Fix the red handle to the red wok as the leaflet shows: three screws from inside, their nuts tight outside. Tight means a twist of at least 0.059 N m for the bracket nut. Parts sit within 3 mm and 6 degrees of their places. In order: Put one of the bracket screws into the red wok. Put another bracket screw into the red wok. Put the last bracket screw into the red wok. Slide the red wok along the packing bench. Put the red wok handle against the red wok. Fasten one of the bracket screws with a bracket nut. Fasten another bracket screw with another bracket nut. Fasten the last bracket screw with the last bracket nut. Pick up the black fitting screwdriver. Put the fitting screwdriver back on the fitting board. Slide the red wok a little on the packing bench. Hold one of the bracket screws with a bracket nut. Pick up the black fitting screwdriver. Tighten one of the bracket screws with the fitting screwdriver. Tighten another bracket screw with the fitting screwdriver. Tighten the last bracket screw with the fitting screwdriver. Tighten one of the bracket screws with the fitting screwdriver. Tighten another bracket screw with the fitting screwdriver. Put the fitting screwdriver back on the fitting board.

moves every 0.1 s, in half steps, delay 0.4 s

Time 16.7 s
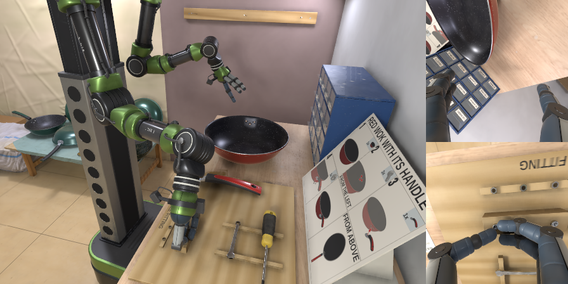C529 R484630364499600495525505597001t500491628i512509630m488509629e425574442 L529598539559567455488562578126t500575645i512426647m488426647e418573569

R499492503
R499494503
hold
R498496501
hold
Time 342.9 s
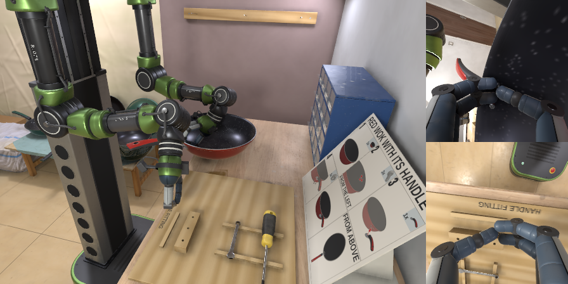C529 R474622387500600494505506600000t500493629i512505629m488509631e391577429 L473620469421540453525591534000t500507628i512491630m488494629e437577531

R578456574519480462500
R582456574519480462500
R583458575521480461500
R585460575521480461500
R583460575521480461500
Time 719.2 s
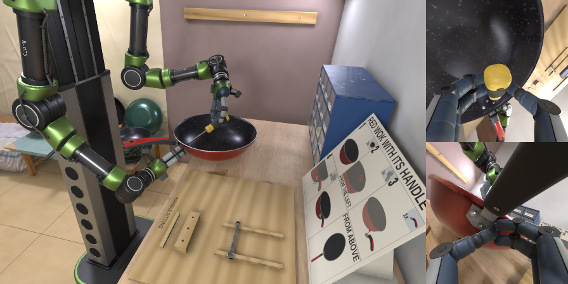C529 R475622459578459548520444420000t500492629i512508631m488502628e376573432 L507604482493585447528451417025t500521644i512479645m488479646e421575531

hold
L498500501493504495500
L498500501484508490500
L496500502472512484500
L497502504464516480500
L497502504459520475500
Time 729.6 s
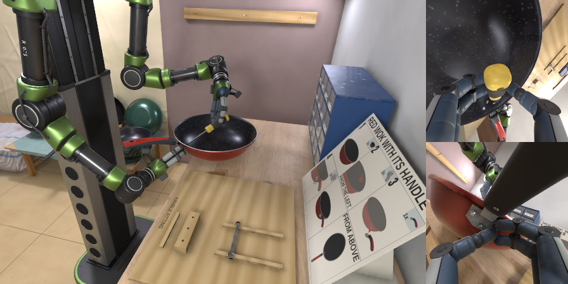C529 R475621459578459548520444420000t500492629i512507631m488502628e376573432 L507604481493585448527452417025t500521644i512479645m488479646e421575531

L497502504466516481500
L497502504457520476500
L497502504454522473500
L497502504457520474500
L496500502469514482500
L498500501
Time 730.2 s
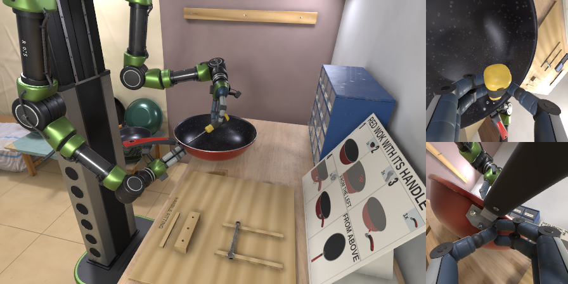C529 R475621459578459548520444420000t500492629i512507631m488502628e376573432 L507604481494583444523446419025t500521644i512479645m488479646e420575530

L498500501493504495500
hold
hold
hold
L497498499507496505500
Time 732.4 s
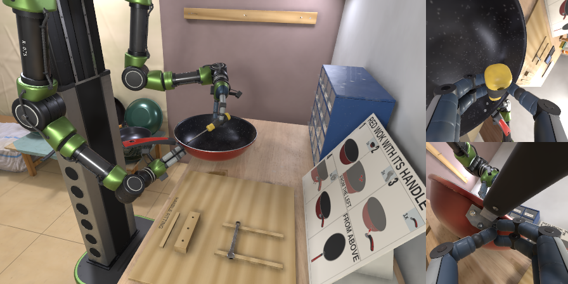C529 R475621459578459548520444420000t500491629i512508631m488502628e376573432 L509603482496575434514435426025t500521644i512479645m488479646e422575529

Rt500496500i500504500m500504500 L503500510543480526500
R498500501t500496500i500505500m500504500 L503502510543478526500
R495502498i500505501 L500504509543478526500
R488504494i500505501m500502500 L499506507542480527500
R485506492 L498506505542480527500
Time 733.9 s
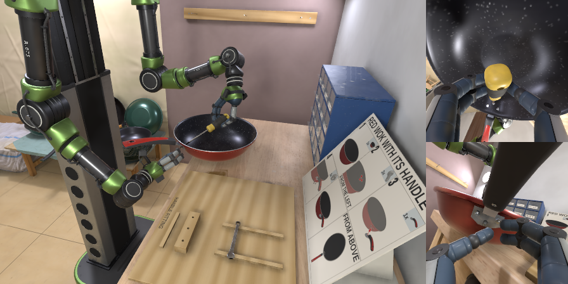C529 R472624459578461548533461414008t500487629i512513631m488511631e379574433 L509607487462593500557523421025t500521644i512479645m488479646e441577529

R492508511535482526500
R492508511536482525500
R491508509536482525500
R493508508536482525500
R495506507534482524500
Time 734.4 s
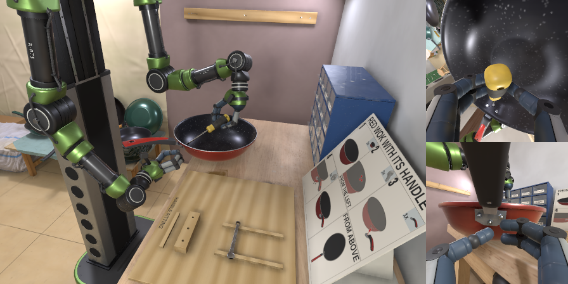C529 R471626461579464549549490413008t500487629i512513631m488512630e384575431 L509608488452587512560542431025t500521644i512479645m488479646e449577526

hold
R495502504513492509500
hold
hold
hold
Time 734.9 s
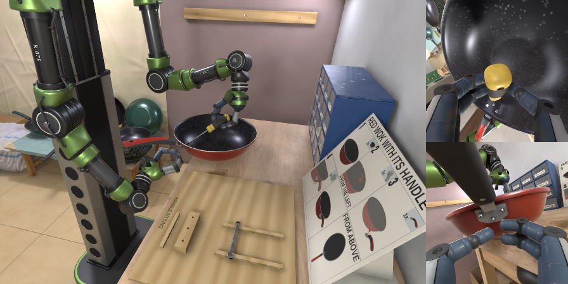C529 R470627462579465550558517420008t500487629i512513631m488512630e391576428 L509608488453587512560542431025t500521644i512479645m488479646e449577526

hold
R505492506
R512488512
R513486514499502498500
R511488513
R509492509
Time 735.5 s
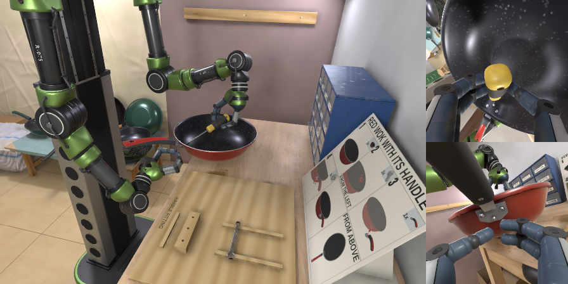C529 R470628463579466551560525424008t500487629i512513631m488512630e393577427 L509608488453587512560541431025t500521644i512479645m488479646e449577526

R507494505500500500500
R507494505
R507496505
hold
hold
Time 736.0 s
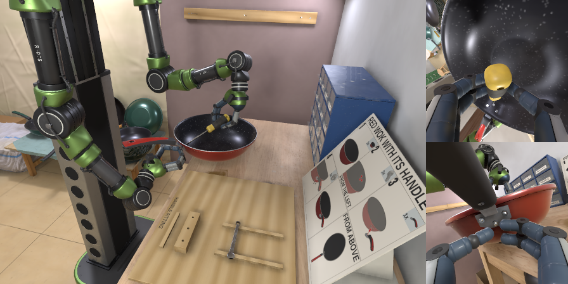C529 R472625465579465550559524423008t500487629i512513631m488512630e392577427 L509608488453587512560541431025t500521644i512479645m488479646e449577526

R498498501
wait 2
Rt500500501
Rt500504500i500495500m500495500
R497498499
Rt500505500i500495500m500495500
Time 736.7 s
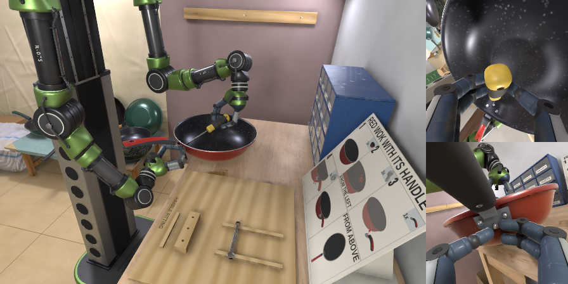C529 R474625466579465550559524423008t500487629i512513631m488512630e392577427 L509608488453587512560541431025t500521644i512479645m488479646e449577526

Rt500505500i500495500m500495500
R496498502t500501500i500499500m500499500
R498496501t500502498i500498498m500499499
R498496501t500503497i500496497m500498498
Rt500504497
Rt500505497i500495497m500497498
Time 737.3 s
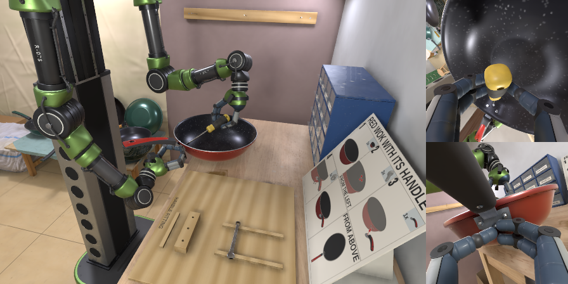C529 R474625465579465550559524423000t500492629i512508631m488507631e392577427 L509608488453587512560541431025t500521644i512479645m488479646e449577526

Ri500494497m500498499 Lt500472487m500523491
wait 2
L496496495500502500500
L493492490
L490494489
L491496491
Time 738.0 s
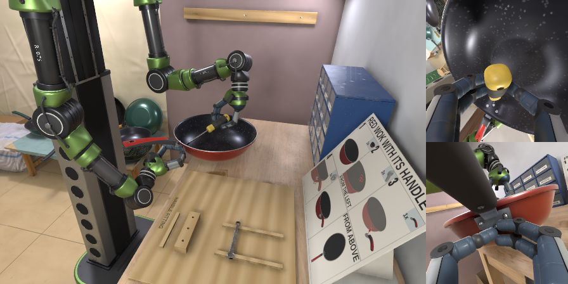C529 R474625465579465550559524423000t500492629i512508631m488503629e392577427 L509608488453587512560541431025t500521644i512479645m488479646e449577526

L491500495
hold
L495500498
L495500498
L495500498
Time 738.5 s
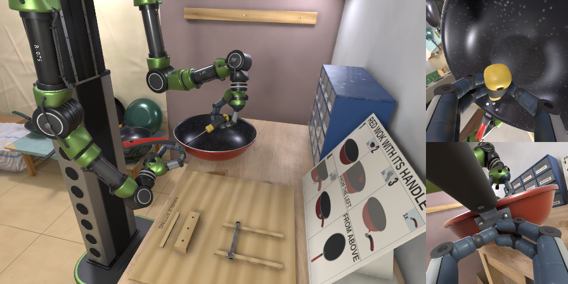C529 R473625465579465550559524423000t500492629i512508631m488503628e392577427 L508607486453587512559542431025t500521644i512479645m488479646e449577526

L495500498
hold
hold
hold
L496500500
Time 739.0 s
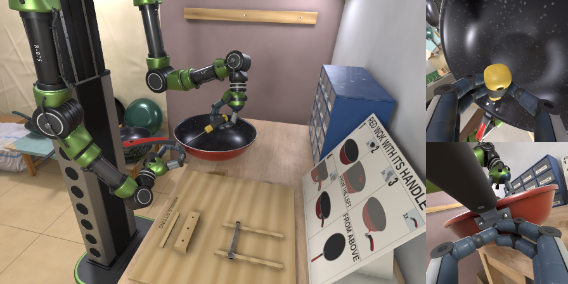C529 R473625465579465550559524423000t500492629i512508631m488503628e392577427 L507607486453587512559542431025t500521644i512479645m488479646e448577526

hold
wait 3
R498498501 L496498500491504495500
L494498501484508490500
L495498503472512483500
Rt500504498i500493496 L493498503463516478500
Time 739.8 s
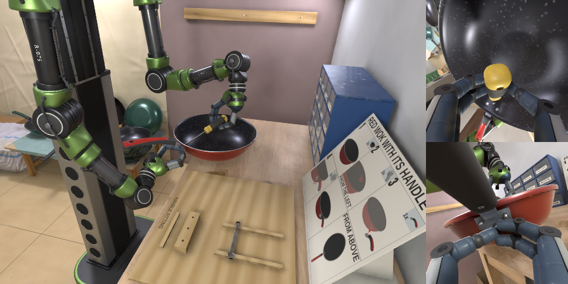C529 R473625465579465550559524423000t500492629i512508631m488503628e392577427 L507608485453587512559542431025t500521644i512479645m488479646e448577526

L493498503457518474500
L493498503456518473500
L495498503457518474500
Rt500505497m500498499 L495498503463516478500
Ri500492495 L496498502475510485500
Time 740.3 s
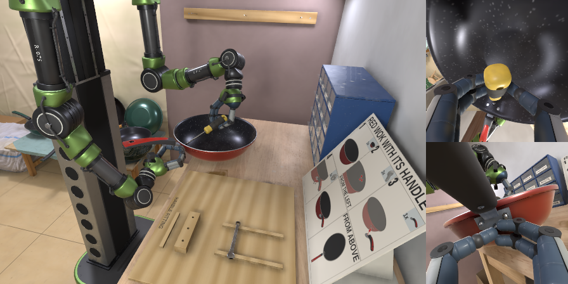C529 R473625465579465550559524423000t500492629i512508631m488503628e391577427 L507608485462592501557524422025t500521644i512479645m488479646e443577529

L498498501487506491500
L497500499494502496500
L498500501
hold
hold
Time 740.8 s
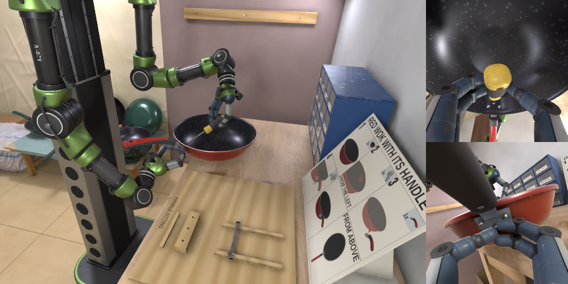C529 R473625465579465550559524423000t500492629i512508631m488503628e392577427 L506607486475595481550497413025t500521644i512479645m488479646e431577532

L496500502494504496500
L496500502485508492500
L496500502472512484500
L495500503463516478500
L495500504457518474500
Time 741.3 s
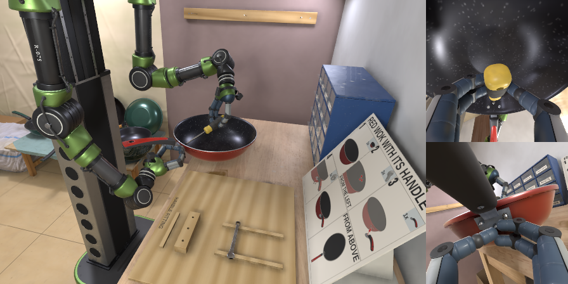C529 R473625465579465550559524423000t500492629i512508631m488502628e392577427 L506607485476595479549493413025t500521644i512479645m488479646e430576532

L495500504456518473500
L495500504457518474500
L497500504462516476500
L499498503474510484500
hold
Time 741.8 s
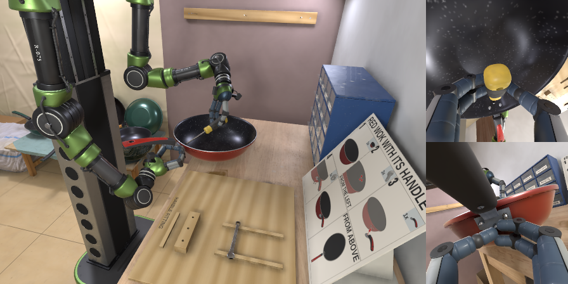C529 R473625465579465550559524423000t500492629i512508631m488502628e392577427 L506607486485591461538469413025t500521644i512479645m488479646e424576532

L498498501
hold
hold
L497500499492504497500
L496500500485508492500
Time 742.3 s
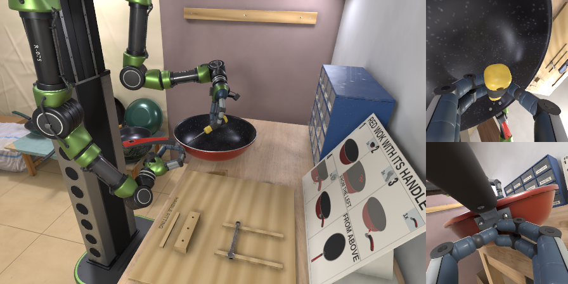C529 R473625465579465550559524423000t500492629i512508631m488502628e392577427 L506607486492583444526448419025t500521644i512479645m488479646e420575529

L496502502472512484500
L495502503463516478500
L495502504457518474500
L497502504454520473500
L497502504457518474500
L496502502462516476500
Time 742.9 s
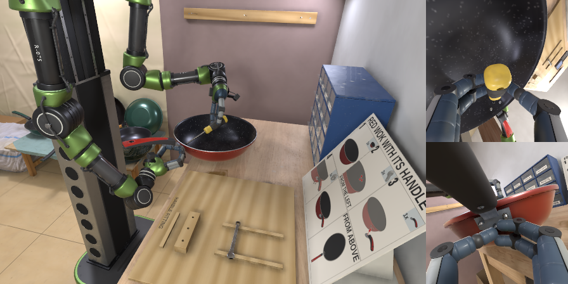C529 R473625465579465550559524423000t500492629i512508631m488502628e392577427 L506607486493579439521442422025t500521644i512479645m488479646e420575528

L496500502474512484500
L498500501
hold
hold
hold
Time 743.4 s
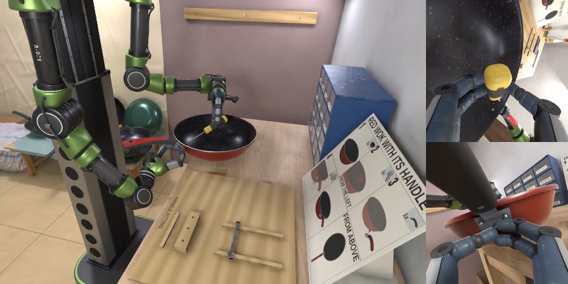C529 R473625465579465550559524423000t500492629i512508631m488502628e391577427 L506608486496561421502421439025t500521644i512479645m488479646e424576526

L497500499491504495500
L498500501482508491500t500473488i500523491
Rt500505498i500491494 L496502502475510485500
L496502502470512483500
L498502501476510487500
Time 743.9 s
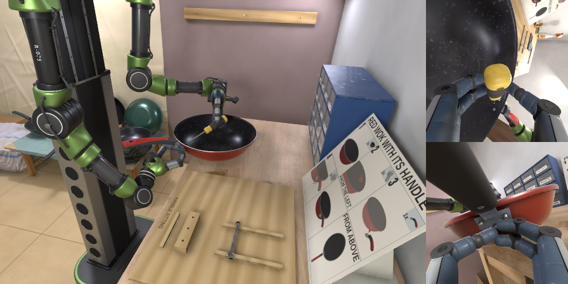C529 R473625465579465550559524423000t500492629i512508631m488502628e392577427 L506608486496555416495416446025t500521644i512479645m488479646e426576526

L498500501
hold
hold
hold
L497498499506498504500
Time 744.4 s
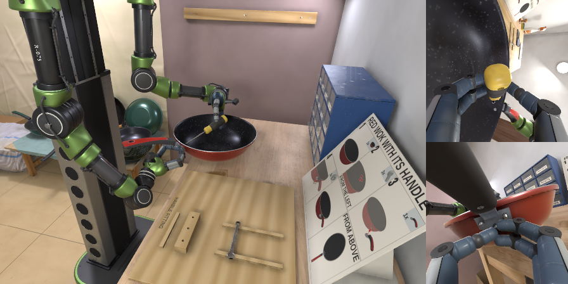C529 R473625465579465550559524423000t500492629i512508631m488502628e391577427 L506608486495542409485410459025t500521644i512479645m488479646e430576527

L497498499512494507500
L497498499516492510500
L497498499516492510500
L501496502512494507500
L506494504
L508494507
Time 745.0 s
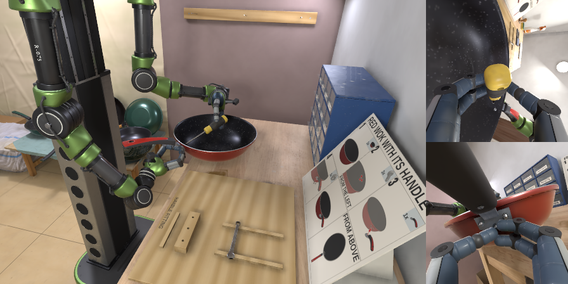C529 R473625465579465550559524423000t500492629i512508631m488502628e392577427 L506608486495543410485410459025t500521644i512479645m488479646e430576527

L510494506
hold
hold
hold
hold
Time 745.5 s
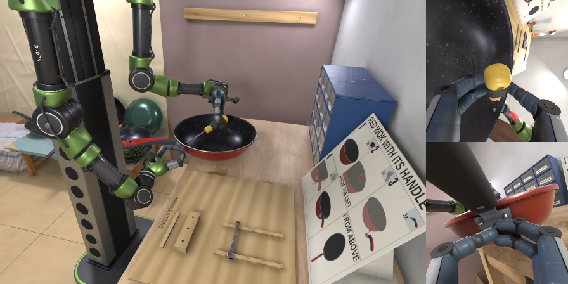C529 R473625465579465550559524423000t500492629i512508631m488502628e392577427 L506607486496549413491413451025t500521644i512479645m488479646e428576527

L501496502506498504500
L504494503512496507500
L504494503522492514500
L502496499528488517500
L499496498538482524500
L498496496544480527500
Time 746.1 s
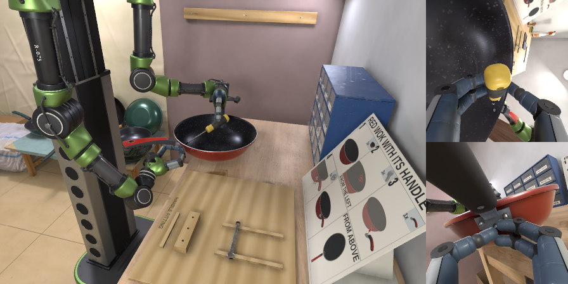C529 R473625465579465550559524423000t500492629i512508631m488502628e392577427 L508607487496550413491414450025t500521644i512479645m488479646e429576527

L500496496552476530500
L500496496555476531500
L501496497556474533500
L501496497556474533500
L503496496557474535500
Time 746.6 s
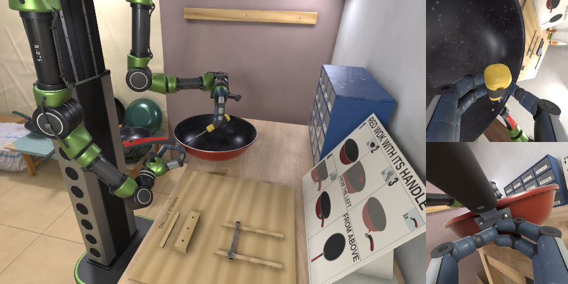C529 R473625465579465550559524423000t500492629i512508631m488502628e392577427 L508607487495567426507426433025t500521644i512479645m488479646e425576527

L503498496557474535500
L503498496557474535500
L503498496558474532500
L501498497558474532500
L501500497558474532500
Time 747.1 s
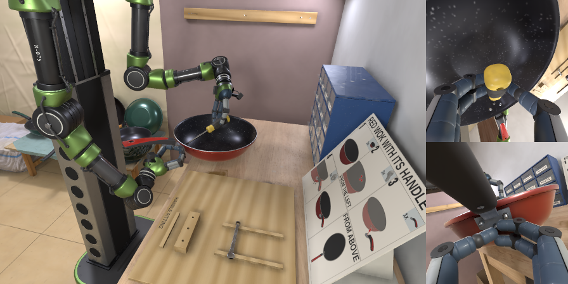C529 R473625465579465550559524423000t500492629i512508631m488502628e392577427 L509607487487589456534462414025t500521644i512479645m488479646e425576530

L501500497553476532500
L501498497549478528500
L500498500541482525500
L500498500534484519500
L498498501
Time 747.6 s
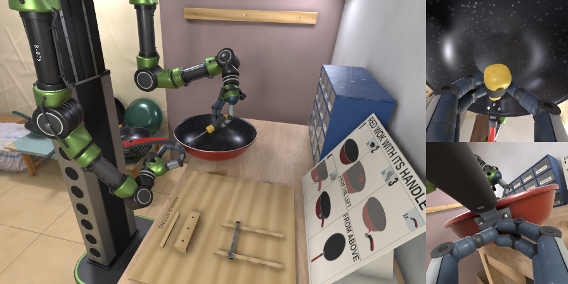C529 R473625465579465550559524423000t500492629i512508631m488502628e392577427 L509608487469595490553508416025t500521644i512479645m488479646e437577531

hold
hold
L498498501501500502500
hold
hold
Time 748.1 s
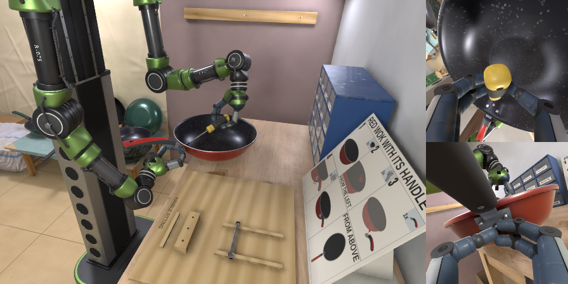C529 R473625465579465550559524423000t500492629i512508631m488502628e392577427 L509608487454588511559539430025t500521644i512479645m488479646e448577526

hold
L496496495
L492494493
L491494491
L490496494
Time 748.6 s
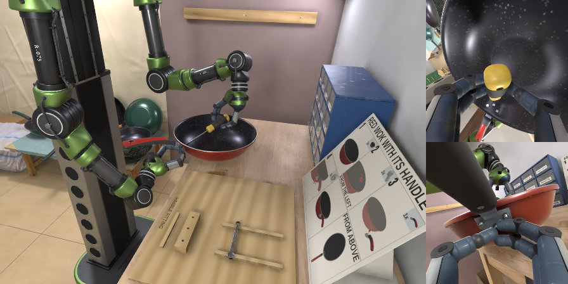C529 R473625465579465550559524423000t500492629i512508631m488502628e392577427 L509608487453587512559541431025t500521644i512479645m488479646e449577526

L491498495
Rt500504498i500490493 L492500497
hold
L495500498
L495500498
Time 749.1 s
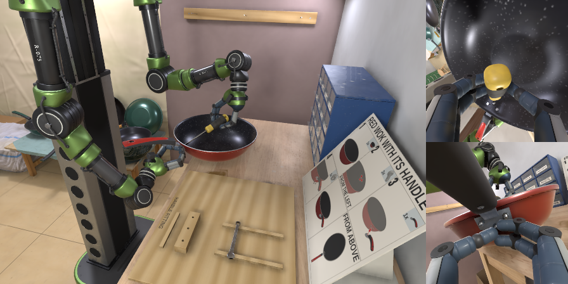C529 R473625465579465550559524423000t500492629i512508631m488502628e392577427 L508607486453587512559541430025t500521644i512479645m488479646e449577526

L495500498
L496500500
hold
hold
hold
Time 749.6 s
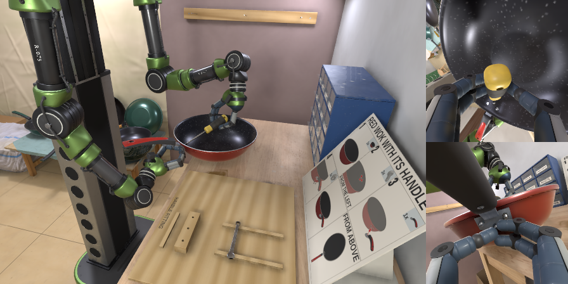C529 R473625465579465550559524423000t500492629i512508631m488502628e392577427 L507607485453587512559541430025t500521644i512479645m488479646e448577526

L496500500
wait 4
L496498500493502495500
L496498500484506490500
L494498501474512484500
L495498503465516479500
L493498503459518475500
L493498503457518474500
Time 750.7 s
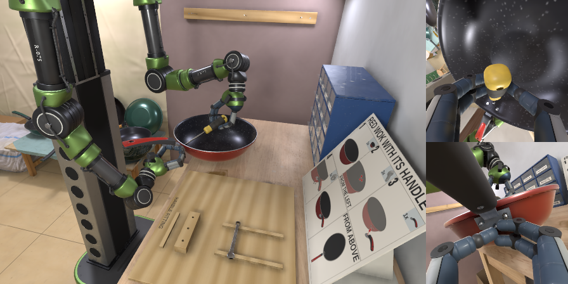C529 R473625465579465550559524423000t500492629i512508631m488502628e392577427 L507608485453588511559540430025t500521644i512479645m488479646e447577526

L495498503454518473500
L495498503454520473500
L495498503457518474500
L495498503462516476500
L496498502474510484500
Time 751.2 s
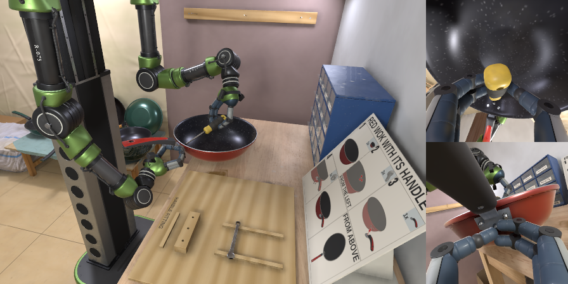C529 R473625465579465550559524423000t500492629i512508631m488502628e391577427 L506608485468594492554512417025t500521644i512479645m488479646e438577531

hold
hold
hold
hold
L496500502491504495500
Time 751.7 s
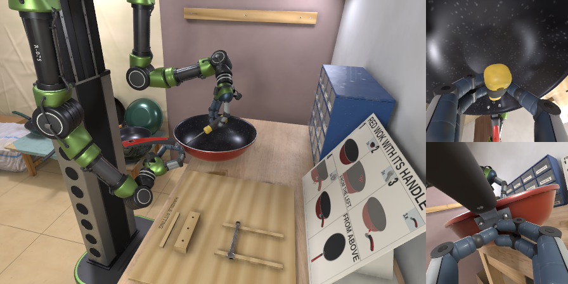C529 R473625465579465550559524423000t500492629i512508631m488502628e391577427 L506607485480594471545483412025t500521644i512479645m488479646e427576532

L496500502485506492500
L495500503478510486500
L495500503472512484500
L495500503469514482500
L496500502472512483500
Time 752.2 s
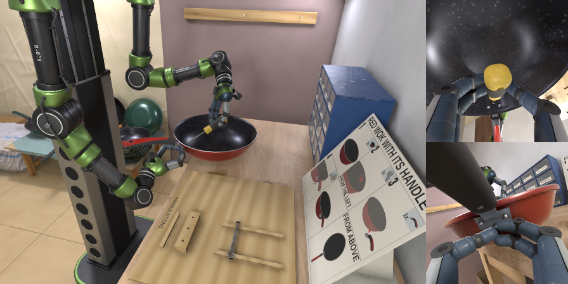C529 R473625465579465550559524423000t500492629i512508631m488502628e391577427 L506607485481593469543479412025t500521644i512479645m488479646e426576532

L496500502479508488500
L496500502488504493500
hold
hold
hold
